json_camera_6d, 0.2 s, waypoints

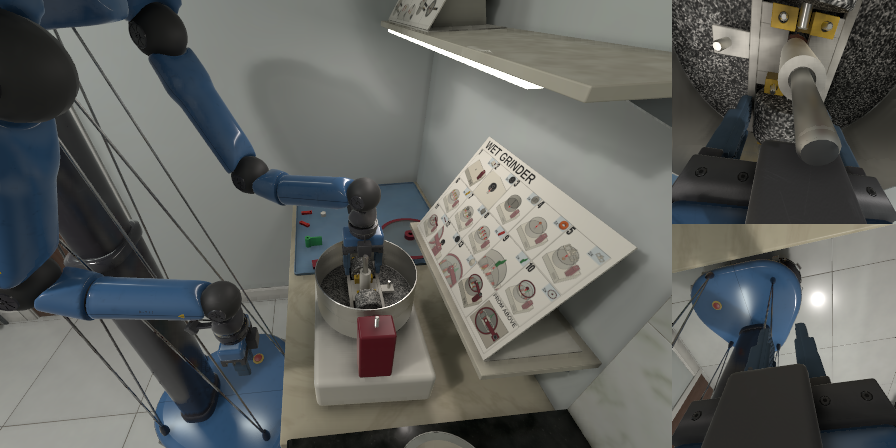R -212 326 721, 3 80 59, 8 59 -80, 26. L 68 114 809, 3 80 60, -100 6 -2, 68. Base. Camera 758, -4 -80 -59
{"right": {"position": [-0.212, 0.326, 0.721], "rotation": [0.996, -0.073, 0.046, 0.081, 0.590, -0.804], "gripper": 0.026}, "left": {"position": [0.068, 0.114, 0.809], "rotation": [0.049, 0.598, -0.800, -0.998, 0.057, -0.019], "gripper": 0.068}, "base": [0.000, 0.000, 0.000]}

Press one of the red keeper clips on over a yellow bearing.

{"right": {"position": [-0.212, 0.326, 0.722], "rotation": [0.996, -0.073, 0.046, 0.081, 0.590, -0.804], "gripper": 0.026}, "left": {"position": [0.068, 0.092, 0.794], "rotation": [0.049, 0.600, -0.799, -0.998, 0.056, -0.019], "gripper": 0.068}, "base": [0.000, 0.000, 0.000]}
